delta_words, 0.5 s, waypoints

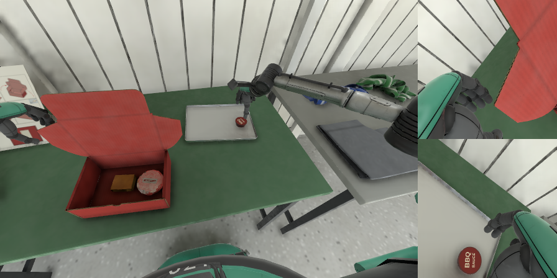R 149 445 539, -1 100 -1, -13 1 99, 78, tips 15 0 124, 24 93 125, 6 93 125, -10 40 66, -21 39 59. L -491 367 324, 6 99 15, -30 16 -94, 41, tips 15 -19 124, 21 -75 125, 4 -75 125, -13 -75 122, -27 -78 109. Base. Head -11 46. Camera 558, 1 77 64, 100 -2 0

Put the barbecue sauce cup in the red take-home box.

R right 3 away 8 tipaway 0 open 1t500500500i500500500m500500500r500500500l500500500 L up 1 open 1t500500500i500500500m500500500r500500500l500500500 B500500500
